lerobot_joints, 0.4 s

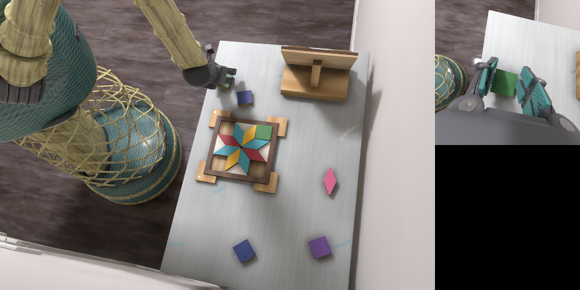R joints 139 -3 -14 130 -81 40 -157, 619 -213 41, 31 43 -85, 82 -58 0, 48. Torso joints 596. Camera 600 -919 1077, -6 41 -91, 96 -24 -17
{"j1.pos": 139.1, "j2.pos": -3.1, "j3.pos": -14.0, "j4.pos": 129.5, "j5.pos": -81.3, "j6.pos": 39.5, "j7.pos": -156.7, "grip.pos": 43, "t1.pos": 595.9}

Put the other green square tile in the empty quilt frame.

{"j1.pos": 144.1, "j2.pos": -2.6, "j3.pos": -17.2, "j4.pos": 132.9, "j5.pos": -79.3, "j6.pos": 38.3, "j7.pos": -151.4, "grip.pos": 34, "t1.pos": 595.8}
